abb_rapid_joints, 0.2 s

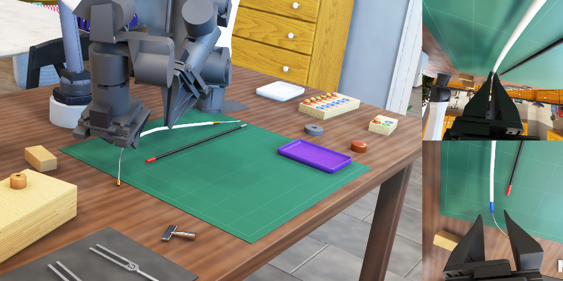R joints 42 8 116 55 76 97, 230 -34 48, -15 19 -97, 81 58 -1, 40. L joints 52 -39 156 22 76 -15, 174 105 37, 20 -65 -73, 95 30 -1, 5. Camera 1035 -569 445, -69 62 -37, 64 76 10
T_ROB_R: MoveAbsJ [42.2,8.4,115.7,54.8,76.3,96.6], vmax, fine, tool0;
T_ROB_R: g_MoveTo 40.0;
T_ROB_L: MoveAbsJ [51.9,-39.1,156.5,22.0,75.7,-15.3], vmax, fine, tool0;
T_ROB_L: g_MoveTo 4.7;

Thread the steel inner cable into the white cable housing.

T_ROB_R: MoveAbsJ [42.3,8.4,115.7,54.8,76.3,96.7], vmax, fine, tool0;
T_ROB_L: g_MoveTo 0.0;
